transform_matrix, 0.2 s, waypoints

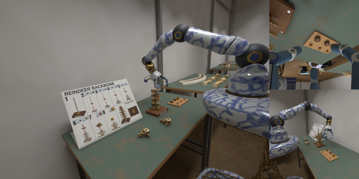R 567 8 915, -30 -35 -89, 22 -93 29, 67, tips 0 -38 146, 42 24 146, -33 19 146. Base. Camera -63 756 1168, 78 -58 -26, -61 -79 -8
matrix: 0.927 0.223 -0.302 0.567 0.110 -0.930 -0.350 0.008 -0.359 0.291 -0.887 0.915; gripper: 0.067; thumb: 0.000 -0.038 0.146; index: 0.042 0.024 0.146; middle: -0.033 0.019 0.146
base: 0.000 0.000 0.000

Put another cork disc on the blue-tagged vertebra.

matrix: 0.932 0.165 -0.321 0.521 0.023 -0.915 -0.403 -0.050 -0.361 0.368 -0.857 0.838; gripper: 0.063; thumb: 0.000 -0.038 0.147; index: 0.036 0.020 0.146
base: -0.001 0.000 0.000
